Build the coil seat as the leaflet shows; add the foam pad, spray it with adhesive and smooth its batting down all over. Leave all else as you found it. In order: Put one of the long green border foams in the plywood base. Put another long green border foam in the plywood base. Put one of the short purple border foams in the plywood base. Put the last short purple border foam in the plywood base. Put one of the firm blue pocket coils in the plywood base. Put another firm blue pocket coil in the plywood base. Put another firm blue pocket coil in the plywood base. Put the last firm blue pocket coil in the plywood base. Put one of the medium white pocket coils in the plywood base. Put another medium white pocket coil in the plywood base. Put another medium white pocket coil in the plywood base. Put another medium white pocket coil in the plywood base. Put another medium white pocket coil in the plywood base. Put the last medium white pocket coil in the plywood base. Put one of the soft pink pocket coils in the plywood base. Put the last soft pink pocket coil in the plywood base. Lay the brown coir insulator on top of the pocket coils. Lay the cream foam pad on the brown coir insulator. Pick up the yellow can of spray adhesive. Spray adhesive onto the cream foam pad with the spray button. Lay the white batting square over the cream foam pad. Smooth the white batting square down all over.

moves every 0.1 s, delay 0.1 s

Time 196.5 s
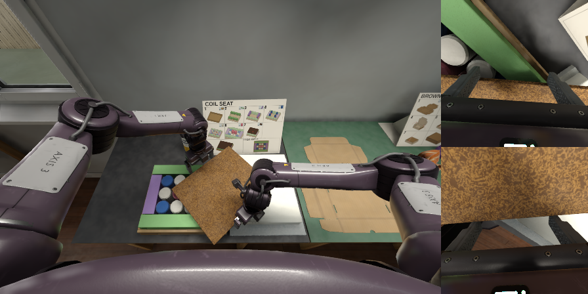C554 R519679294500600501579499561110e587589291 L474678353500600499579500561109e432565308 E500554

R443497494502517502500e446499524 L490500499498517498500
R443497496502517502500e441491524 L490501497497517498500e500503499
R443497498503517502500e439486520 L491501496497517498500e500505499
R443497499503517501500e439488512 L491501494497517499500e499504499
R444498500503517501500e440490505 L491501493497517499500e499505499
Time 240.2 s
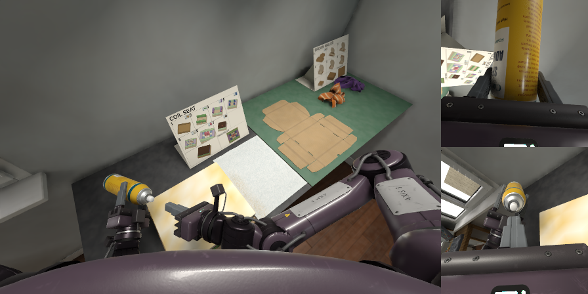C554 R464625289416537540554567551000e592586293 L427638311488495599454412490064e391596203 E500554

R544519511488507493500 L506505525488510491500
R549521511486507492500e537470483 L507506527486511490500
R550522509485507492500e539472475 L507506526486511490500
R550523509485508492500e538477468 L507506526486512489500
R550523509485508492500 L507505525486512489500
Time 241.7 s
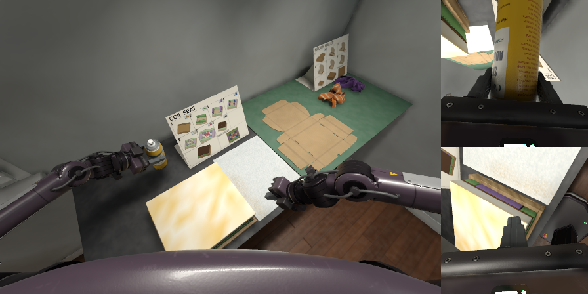C554 R546653306469592525572540443000e627556256 L436649355566550557443484581064e377588245 E500554

R548501509488526493500 L506517520488510491500
R548500509488526493500 L505530512493506494500
R548500508487526493500 L502539504498502498500
R547500507488526492500 L500537498
R545503506488525492500e496496517 L499527498
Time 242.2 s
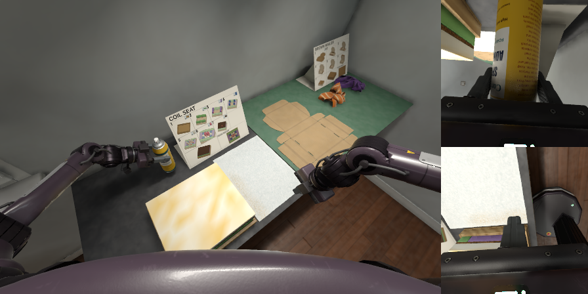C554 R573653311492599511537513408000e627555255 L438667360576549543451500587064e388597261 E500554

R538514505490521494500e494499519 L499519499
R528526505493516496500e492503522 L500514499
R516529502495509497500e493507519 L500513499
R505522500e494508514 L500512499499500500531
R501511498e497503507 L500505498
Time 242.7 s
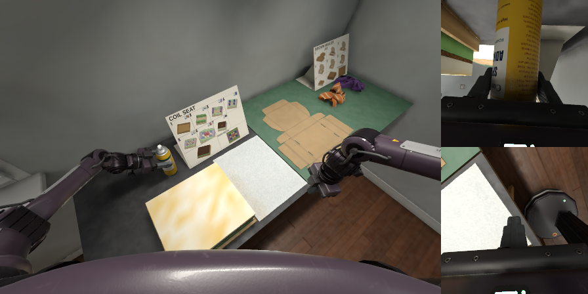C554 R586665313500600499513499401000e624556263 L438676361576549543450500587065e392599265 E500554

R500503498
hold
L500501498
hold
L498499498
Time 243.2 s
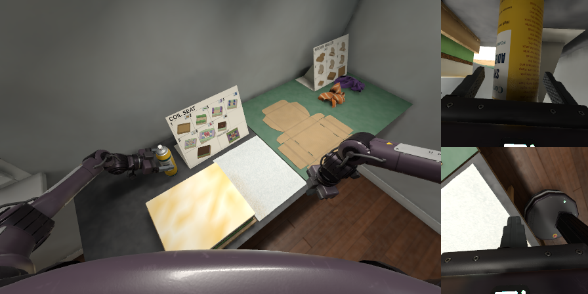C554 R586666314500600500513500401000e624557264 L438677361575549543450500587095e393600266 E500554

L485499490
L471498482
L462494477
L461489476
L472483482
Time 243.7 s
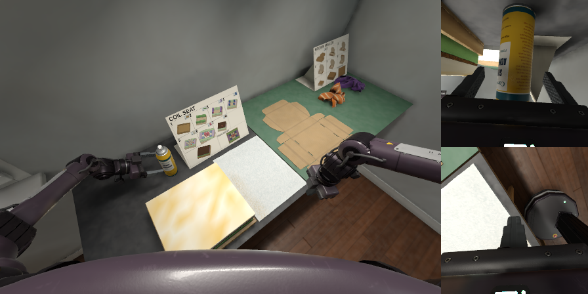C554 R586666314500600500513500401000e624557264 L422675352575550543450500587095e385595259 E500554

L486480490
L495487496
L499495498
L501498499
hold
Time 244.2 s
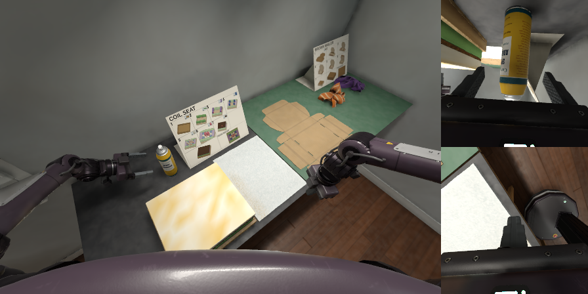C554 R586666314500600500513500401000e624557264 L418669349575550543450500587095e382592255 E500554

hold
hold
R499499499 L500500499
R498499500 L499500499
hold
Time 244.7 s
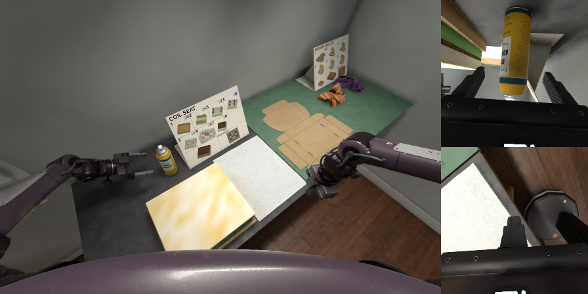C554 R585666314500600500513500401000e624557264 L418669349576549543450500587095e382592256 E500554

hold
hold
L500484498
L500468498
L500459498
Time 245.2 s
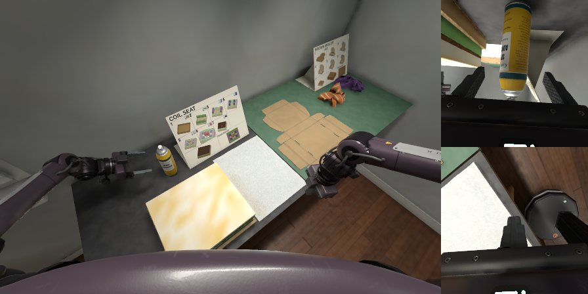C554 R585666314500600500513500401000e624557264 L418663349575550543450500587095e379589252 E500554

L501454497
L501452493
L500455487
L499464477e483461478
L499474469e482442480
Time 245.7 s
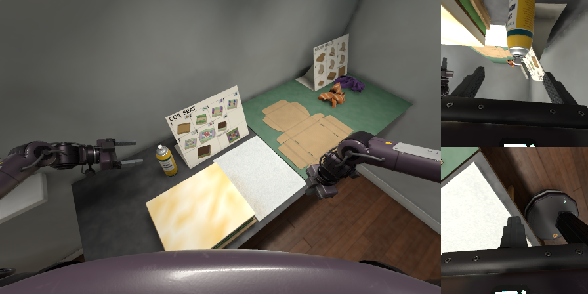C554 R585666314500600500513500401000e624557264 L417639344575550543450500587095e370573241 E500554

L501483466
Re499501503 L503491465e496435502
L503496465
L499496463
L500499457
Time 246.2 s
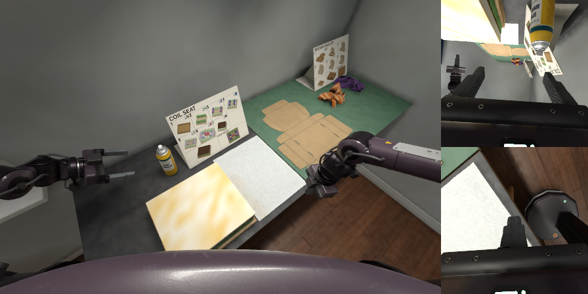C554 R585666314500600500513500401000e624557265 L418635325575550543450500587095e368540241 E500554

L500499461
L500499470
L500499482
hold
hold
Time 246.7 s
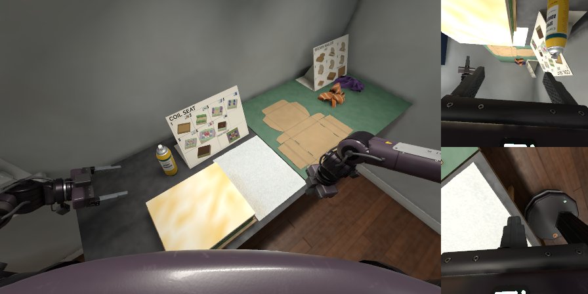C554 R585666314500600500513500401000e624557265 L418634312575549543450500587095e370531241 E500554

hold
hold
hold
B501500498
B503499491
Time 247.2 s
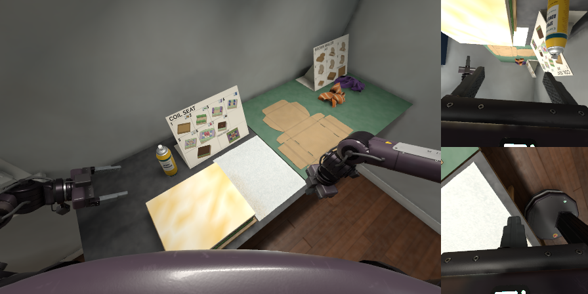C554 R585666314500600500513500401000e624557265 L418634312575549543450500587095e370531241 E500554

B507497479
B512495465
B517493453
B520491444
B522489437
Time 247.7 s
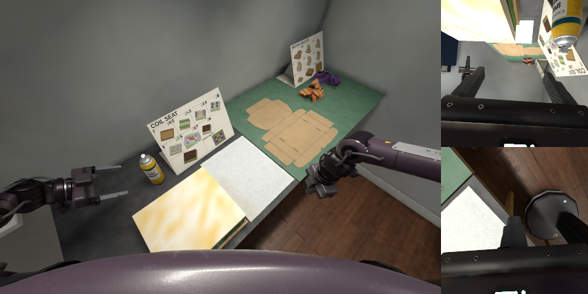C554 R586666315500600500513500401000e624557266 L418635313576549543450500587095e371532241 E500554

B523489431
B524489428
B524488428
B524488431
B522490435
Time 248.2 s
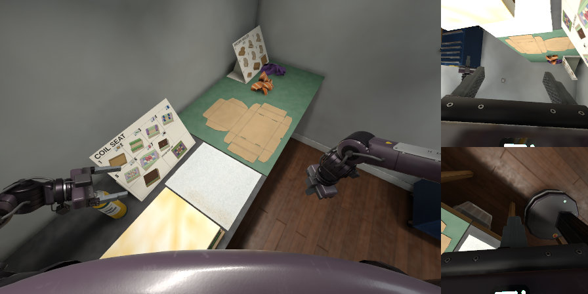C554 R585666314500600500513500401000e624557264 L418634312576549543450500587095e370531240 E500554

B519491442
B516493452
B513495463
B509496475
B504498488
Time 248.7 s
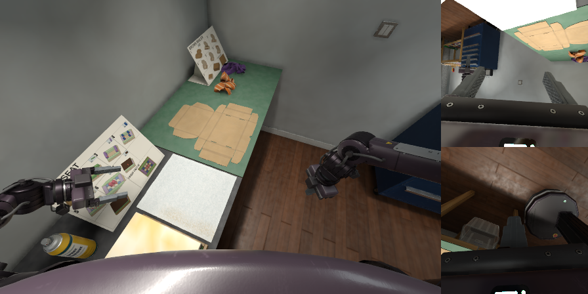C554 R585666314500600500513500401000e623557264 L418634311575550543450500587095e370531240 E500554

hold
hold
hold
hold
hold
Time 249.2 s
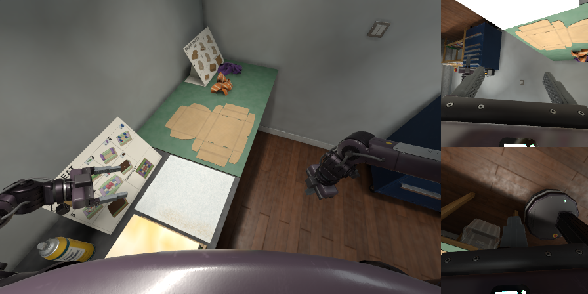C554 R585666314500600500513500401000e624557265 L418634312575549543450500587095e371531241 E500554

hold
hold
hold
hold
R485495498501495500540 L495509515501493499460
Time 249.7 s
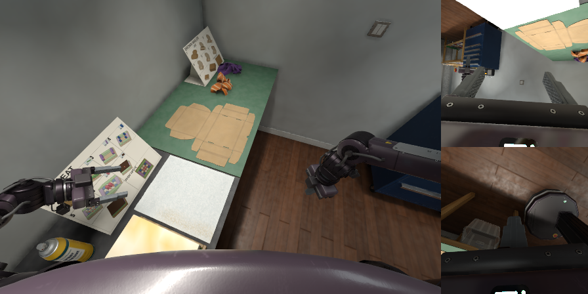C554 R585666314500600500513500401000e624557265 L418634312575549543450500587095e370531241 E500554

R469491499501489501540 L491520532500487497460
R456493500501484501540 L496528536497487496460
R449497499502482501540 L503532533494489496500
R447499498502481502540e481502531 L510531526492492497500
R446500497502480502540 L514528519491494498470
